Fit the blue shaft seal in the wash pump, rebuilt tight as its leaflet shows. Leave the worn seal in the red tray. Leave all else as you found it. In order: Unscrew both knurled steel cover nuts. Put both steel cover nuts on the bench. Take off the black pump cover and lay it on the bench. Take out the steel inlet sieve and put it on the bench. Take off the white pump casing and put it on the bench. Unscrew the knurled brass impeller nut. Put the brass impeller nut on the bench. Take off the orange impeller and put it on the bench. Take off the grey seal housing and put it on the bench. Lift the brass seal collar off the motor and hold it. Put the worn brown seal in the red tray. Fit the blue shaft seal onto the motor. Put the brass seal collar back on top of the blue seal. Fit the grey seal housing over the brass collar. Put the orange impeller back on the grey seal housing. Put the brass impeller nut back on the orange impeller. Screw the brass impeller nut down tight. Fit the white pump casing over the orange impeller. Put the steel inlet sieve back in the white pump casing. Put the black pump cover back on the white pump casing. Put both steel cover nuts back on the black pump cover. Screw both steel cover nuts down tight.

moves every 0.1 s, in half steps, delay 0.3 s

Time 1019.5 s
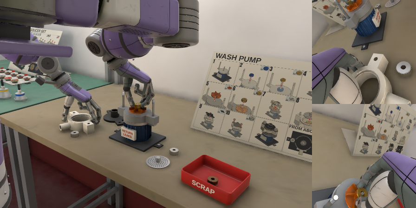C519 R486574454500600500599500512015t514531624i524561625m506562625r490543556e508510394 L433599476500600501400500502096t515512623i524395624m506393626r490460566e353506464

R501500498500496500500t502510497i499494498m500496498
R501500498500492500500t501503499i500498499m500499499
R501498498500482500500t500499500i500501500m500501500
R500498500500466500500t500499500i500501500m500502500e519482486
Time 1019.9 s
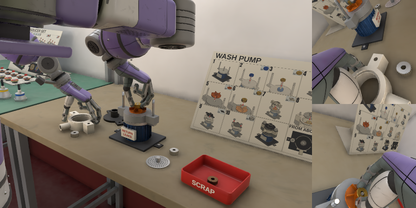C519 R486574454500600500599500511015t514531624i524561625m506562625r490543556e507510394 L433599476500600501400500502096t515512623i524395624m506393626r490460566e353506464

R500500500500436500500t499499500i499502500m500502500
R500500500500406500500t499498500i500502500m500502500e558468450
R501502498499392502500t499495500i500506500m500505500r500499502
R501498498499386502500r500498506e562466429
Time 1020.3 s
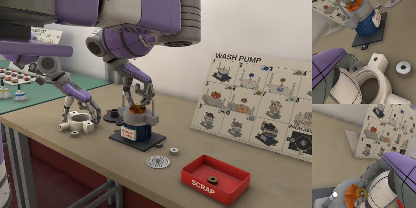C519 R486573454501600500593499537020t515528625i524563625m506564625r490543556e512507391 L433599476500600501400500502096t515512623i524395624m506393626r490460566e353506464

R500498500500388500500t500498500r500497507
R498498499502390501500m501501500r500498506e539464442
R498500499501400503500r500499504
R500498500501416503500t501500500r500500503e508450486
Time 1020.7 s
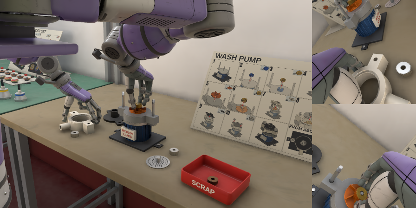C519 R486574454501600499539500592029t514524625i524568626m506568625r490541561e524500378 L433599476500600501400500502096t515512623i524395624m506393626r490460566e353506464

R500500500501424503500
R501498503501436503500
R503498504502448501500
R503498504502456501500e505524496
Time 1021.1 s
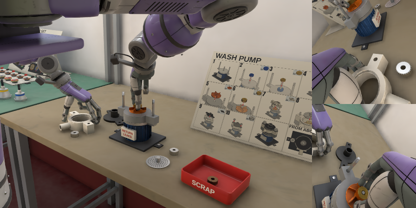C519 R486574453501600499474501597029t515524625i524569626m507569625r490540566e526490374 L433599476500600501400500502096t515512623i524395624m506393626r490460566e353506464

R501498503500456500500e514564483
R500500500500450500500e509584484
R500500500500432500500e495594497
R501500498500416500500
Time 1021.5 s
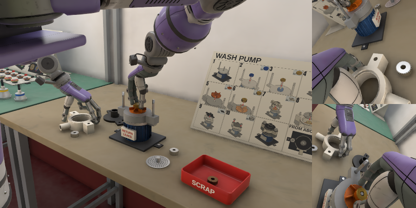C519 R486574454500600500443500582029t515524625i524569626m507569625r490540566e527493374 L433599476500600501400500502096t515512623i524395624m506393626r490460566e353506464

R501504498500404500500
R499500502500396500500
R499500502500390500500
R499500502501388498500
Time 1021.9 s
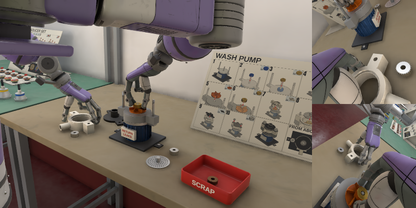C519 R486574453500600500407500538029t515524625i524569626m507569625r490540566e523508377 L433599476500600501400500502096t515512623i524395624m506393626r490460566e353506464

R497500501499402497500e405490589
R497498501499424497500
R502498501500454496500
R503498502500482496500
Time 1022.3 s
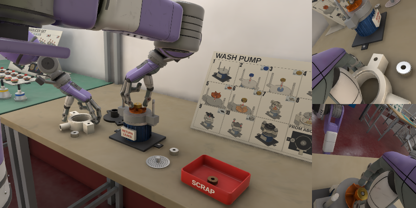C519 R486574453498600500407498463029t515524625i524569626m507569625r490540566e505511396 L433599476500600501400500502096t515512623i524395624m506393626r490460566e353506464

hold
R502500501
hold
Rt500506500i500494500m500496500
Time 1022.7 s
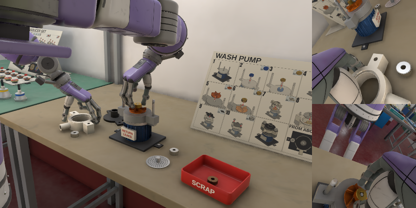C519 R486573453499600500417499445029t515524625i524569626m507569625r490540566e498510401 L433599476500600501400500502096t515512623i524395624m506393626r490460566e353506464

hold
R500500500500502500500t500506500i500494500m500495501
R500500500t500501500i500494500m500495501
R500500500500504500500i500496500m500495500
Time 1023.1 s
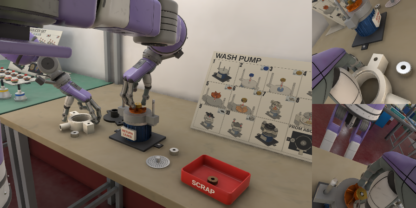C519 R486573454500600500417500445022t515528625i524564626m507566625r490540566e498510401 L433599476500600501400500502096t515512623i524395624m506393626r490460566e353506464

R500500500500508500500t500500499i500499499m500493499
R500500500500516500500t501509497i499495498m500496498
R502500501500526500500t502520494i498490497m499493496r500500498e530494480
R502500501500548500500t503528490i497487496m499489494r500500497
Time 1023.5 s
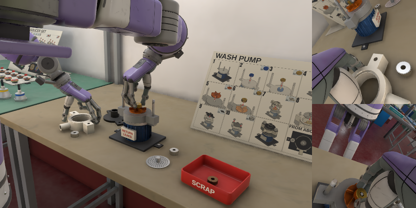C519 R486573454500600500415500448019t515527625i524561626m507561626r490540566e499510400 L433599476500600501400500502096t515512623i524395624m506393626r490460566e353506464

R502500501500576500500t503525492r500500497
R501500498500594500500t504526491i497485495m499488495r500500497e587496418 L500500500
R501500498502602501500t504529489i498484494m499487494r500500497
R503500499502602501500r500500497e570480415
